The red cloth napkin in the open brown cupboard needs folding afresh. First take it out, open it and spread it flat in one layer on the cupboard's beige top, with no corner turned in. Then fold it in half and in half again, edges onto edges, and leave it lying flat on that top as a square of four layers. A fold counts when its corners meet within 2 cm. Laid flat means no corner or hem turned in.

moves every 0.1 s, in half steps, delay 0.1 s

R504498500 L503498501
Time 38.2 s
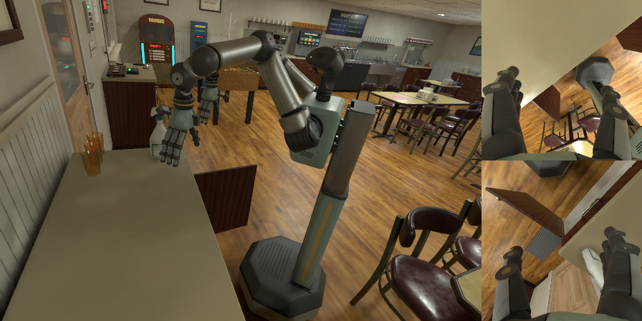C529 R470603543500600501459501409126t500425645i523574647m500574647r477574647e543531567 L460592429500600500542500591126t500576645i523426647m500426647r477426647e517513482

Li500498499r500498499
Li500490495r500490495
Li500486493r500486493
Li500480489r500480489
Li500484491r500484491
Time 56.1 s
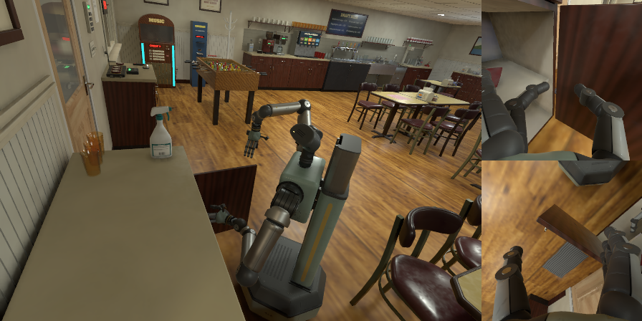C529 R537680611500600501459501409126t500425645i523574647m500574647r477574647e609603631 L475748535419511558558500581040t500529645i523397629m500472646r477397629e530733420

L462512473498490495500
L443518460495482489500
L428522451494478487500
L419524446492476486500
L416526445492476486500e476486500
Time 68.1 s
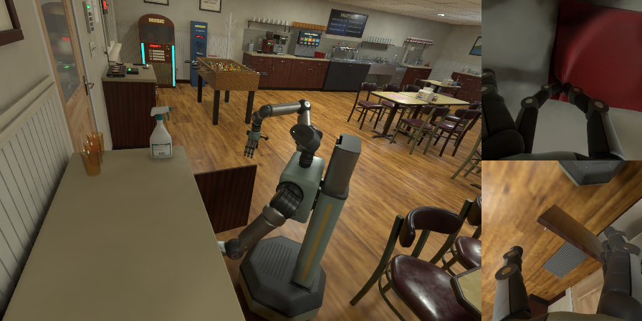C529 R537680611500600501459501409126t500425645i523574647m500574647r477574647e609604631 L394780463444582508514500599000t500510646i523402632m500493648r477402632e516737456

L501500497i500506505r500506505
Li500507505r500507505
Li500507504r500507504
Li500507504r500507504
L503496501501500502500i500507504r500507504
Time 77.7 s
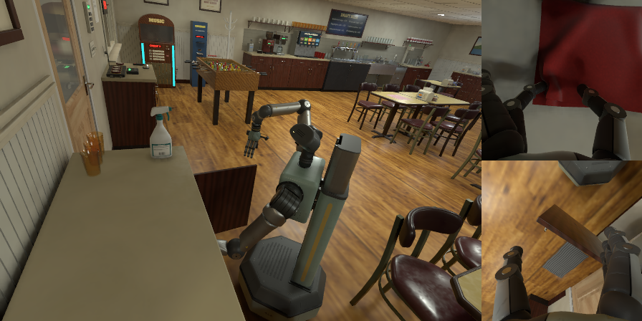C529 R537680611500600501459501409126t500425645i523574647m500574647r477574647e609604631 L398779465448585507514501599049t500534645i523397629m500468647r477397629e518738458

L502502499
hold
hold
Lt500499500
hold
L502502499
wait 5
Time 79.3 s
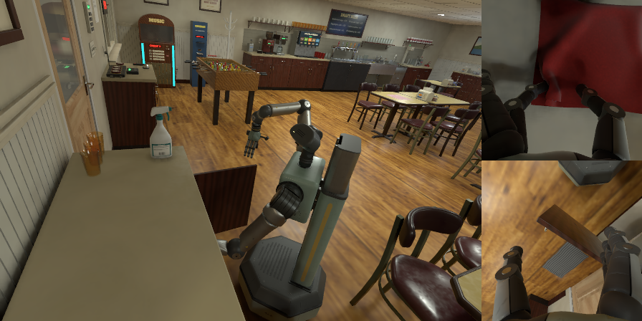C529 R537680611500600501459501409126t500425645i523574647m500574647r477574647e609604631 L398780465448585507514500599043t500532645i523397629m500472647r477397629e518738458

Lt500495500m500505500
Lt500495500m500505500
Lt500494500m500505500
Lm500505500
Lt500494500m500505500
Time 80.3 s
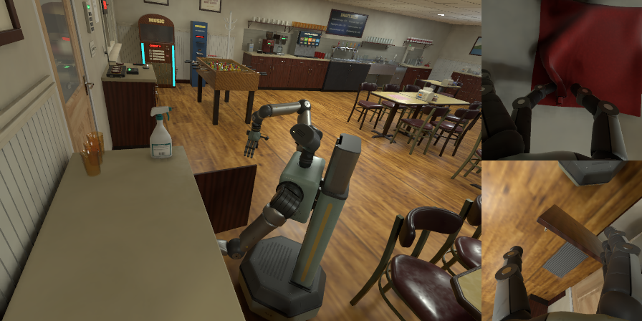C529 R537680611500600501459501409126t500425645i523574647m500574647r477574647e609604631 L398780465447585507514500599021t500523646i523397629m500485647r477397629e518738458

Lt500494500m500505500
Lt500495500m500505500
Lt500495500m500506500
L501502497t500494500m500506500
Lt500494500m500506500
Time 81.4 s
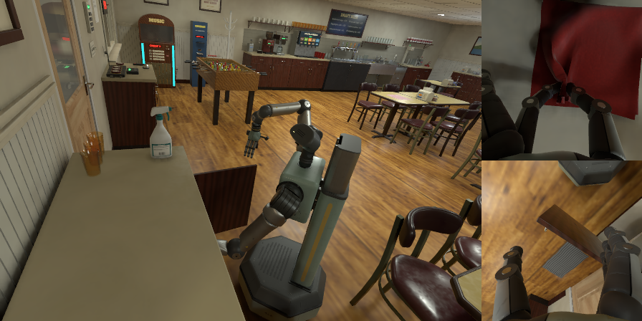C529 R537680611500600501459501409126t500425645i523574647m500574647r477574647e609604631 L398779465447585507514500599002t500514646i523397629m500494648r477397629e518738458

Lt500469482i500506505m500543466r500506505
Lt500470482i500506505r500506505
Li500506505r500506505
Li500506505r500507505
Li500507505r500507504
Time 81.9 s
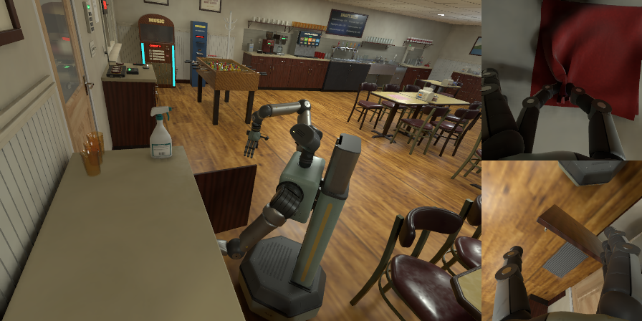C529 R537680611500600501459501409126t500425645i523574647m500574647r477574647e609604631 L398780465447585507514500599000t500513645i523404635m500495648r477405635e518738458

Li500506504r500507504
Lr500507504
L502496499501500502500i500504502r500507504
L506492499502500505500i500504502r500507504
L511488500501500508500i500504502r500507504
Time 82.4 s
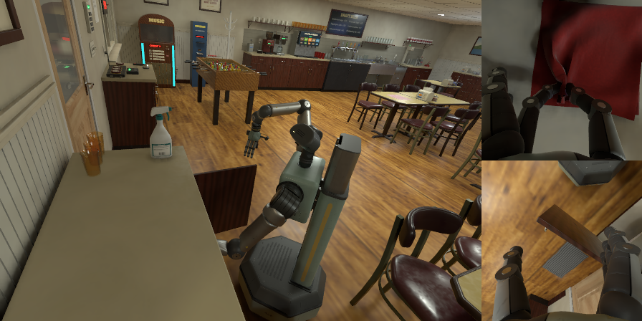C529 R537680611500600501459501409126t500425645i523574647m500574647r477574647e609604631 L398779464447585507513501599000t500513645i523412640m500495648r477412640e518739458

L513484499502500510500i500505502r500507504
L510482498503500512500t500472484i500505502m500542468r500506503
L510482498503502512500t500477488i500506503m500535477r500505502
L510480498501502513500t500483492i500507503m500527484r500504502
L513482499501500513500t500485493m500524487r500503501
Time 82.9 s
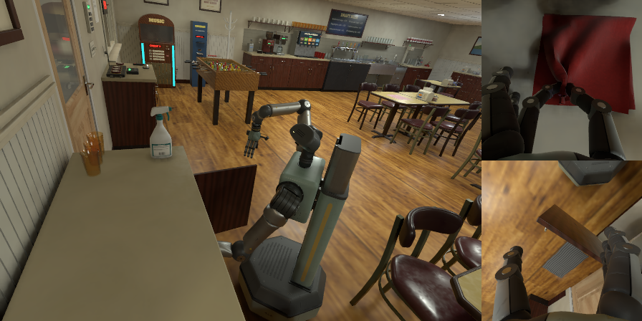C529 R537680611501600501459501409126t500425645i523574647m500574647r477574647e609604631 L401776464440579508514500599000t500513645i523420644m500495648r477422645e524742458

L513482499503500512500i500503501r500501500
L510484498502500510500i500499500
L508486499501500508500r500499499
L506492499
Lr500499500
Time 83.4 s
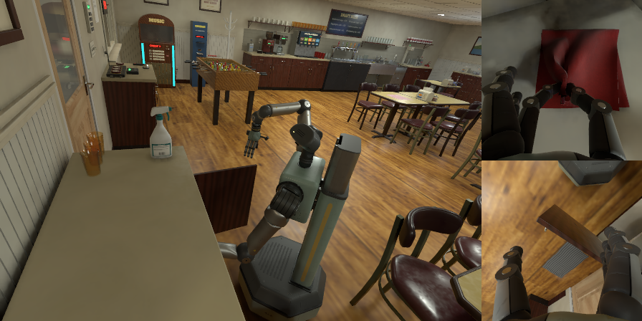C529 R537680611500600501459501409126t500425645i523574647m500574647r477574647e609604631 L403772464432573510514500599001t500514645i523423646m500495648r477424646e531745458

Lr500499500
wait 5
L503496501501500502500
L520492511501500506500
L540490521501500513500
L554488528503498516500
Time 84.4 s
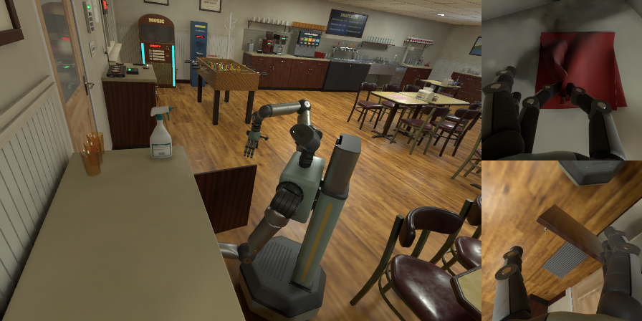C529 R537680611501600501459501409126t500425645i523574647m500574647r477574647e609604631 L405771465431571510514500599001t500514645i523423646m500495648r477423645e533746458

L559486533503498516500e577520490
L561486534504498518500t500483492m500526485e577516485
L559486535504498518500t500484493m500525486
L559486535504498518500m500524487
L559486535504500518500
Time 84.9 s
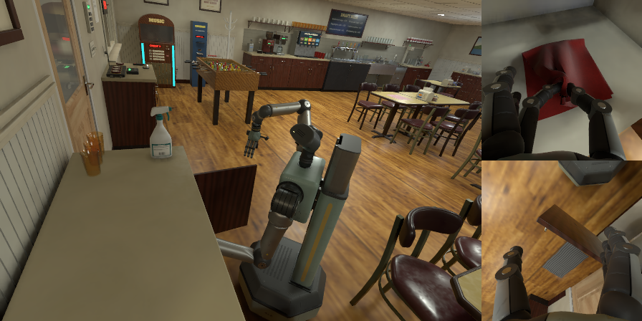C529 R537680611500600501459501409126t500425645i523574647m500574647r477574647e609604631 L420767473420560510512499599001t500513645i523423646m500495648r477423645e554751457

L558486536504500518500
L555482539502500519500e566500505
L554482542503504516500e561496499
L554482542503510512500
L550480543504514509500
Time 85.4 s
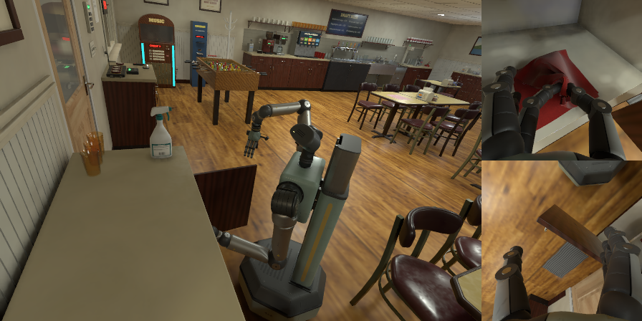C529 R537680611501600501459501409126t500425645i523574647m500574647r477574647e609604631 L435763484412546512513499599001t500514645i523423646m500495648r477423645e573752457

L548480544503516507500
L546478545504518509500
L545480548504518509500
L545480548504516509500
L545478546504516509500
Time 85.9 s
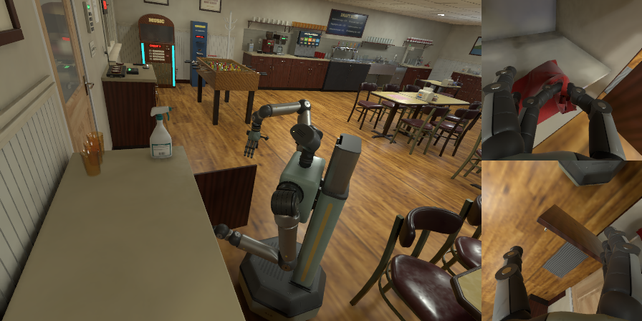C529 R537680611500600501459501409126t500425645i523574647m500574647r477574647e609603631 L448757496411538526527497596001t500514645i523423646m500495648r477423645e584750455

L545478546503516507500
L543478547503516507500
L543478547504516509500
L544480544504516509500
L539480537501514508500
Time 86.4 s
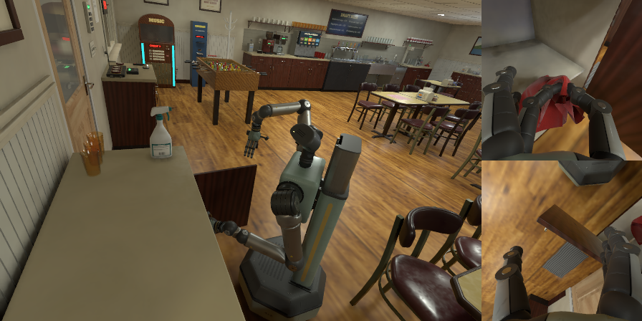C529 R537680611500600501459501409126t500425645i523574647m500574647r477574647e609603631 L460751510414530540541497591001t500514645i523423646m500495648r477423645e593747453

L532484532501512506500
L516492517502508504500
hold
L500498500
hold
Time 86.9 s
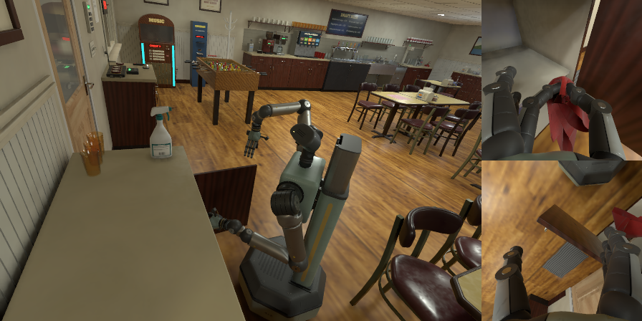C529 R537680611500600501459501409126t500425645i523574647m500574647r477574647e609603631 L466748517416526548549498587001t500514645i523423646m500495648r477423645e596746451

hold
hold
hold
hold
hold
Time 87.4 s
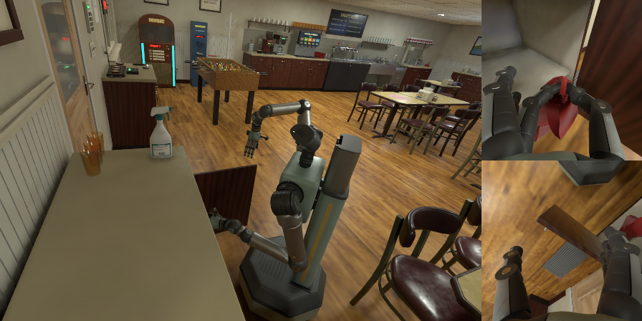C529 R537680611500600501459501409126t500425645i523574647m500574647r477574647e609603631 L466748517416526548549498587001t500514645i523423646m500495648r477423645e596746451

hold
hold
hold
hold
hold
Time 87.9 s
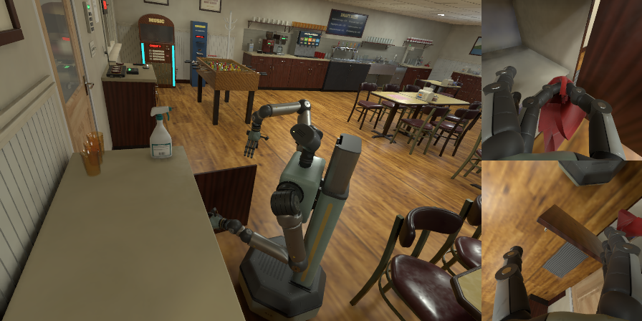C529 R537680611500600501459501409126t500425645i523574647m500574647r477574647e609603631 L466748517416526548549498587001t500514645i523423646m500495648r477423645e596746451

hold
hold
hold
hold
hold
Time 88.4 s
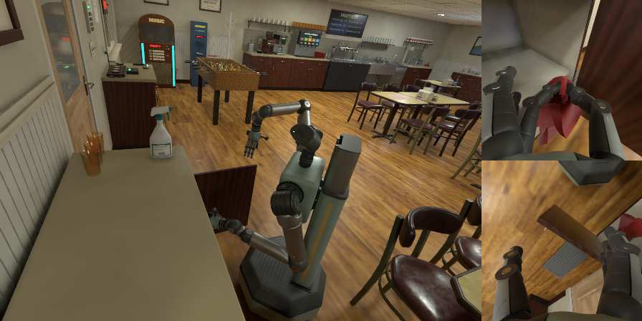C529 R537680611500600501459501409126t500425645i523574647m500574647r477574647e609603631 L466748517416526548549498587001t500514645i523423646m500495648r477423645e596746451

hold
hold
hold
hold
hold
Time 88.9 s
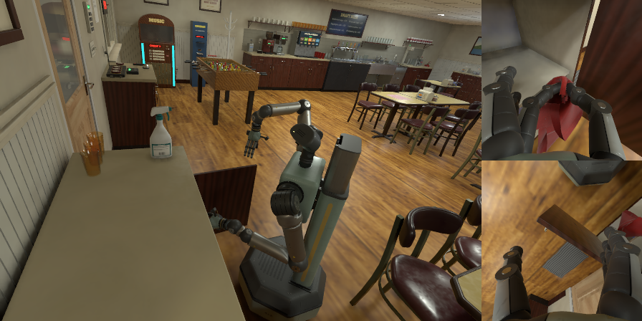C529 R537680611500600501459501409126t500425645i523574647m500574647r477574647e609603631 L466748517416526548549498587001t500514645i523423646m500495648r477423645e596746451

hold
hold
hold
hold
hold
